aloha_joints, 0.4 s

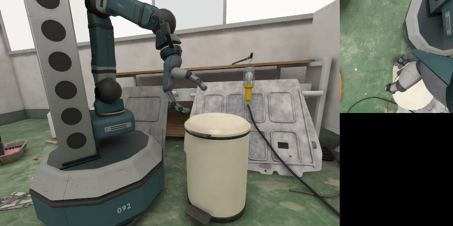R joints 71 -2 121 45 163, 201 -427 487, 41 -67 -61, -40 47 -79, 66, tips 15 7 124, 21 87 126, 4 87 125. Torso joints 17. Camera -90 -776 555, 50 83 -23, 85 -53 -6
[1.240, -0.043, 2.118, 0.793, 2.854, 0.68, 0.015, 0.007, 0.124, 0.021, 0.087, 0.126, 0.004, 0.087, 0.125, 0.017]

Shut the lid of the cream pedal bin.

done
